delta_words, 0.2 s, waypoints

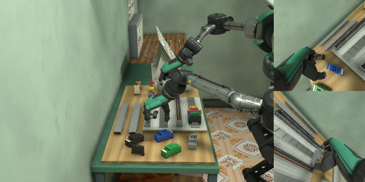R 128 542 1398, 2 98 21, -99 -1 13, 32, tips 15 14 124, 15 77 125, 7 45 63, -10 42 56, -22 41 51. L 48 561 1071, 3 100 7, 95 -1 -30, 34, tips 15 -13 125, 15 -79 125, 6 -44 73, -10 -40 65, -21 -39 59. Base. Camera 664, -2 38 93, 100 5 0

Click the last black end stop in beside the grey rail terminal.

R right 39 down 1 near 57 ccw 1 tipright 1 close 15t502524496i502479495m500500500r500500500l500500500 L left 41 up 1 near 44 tipnear 2 cw 3 tipleft 1 open 1t500502500i500496500m500500501r500499501l500500501
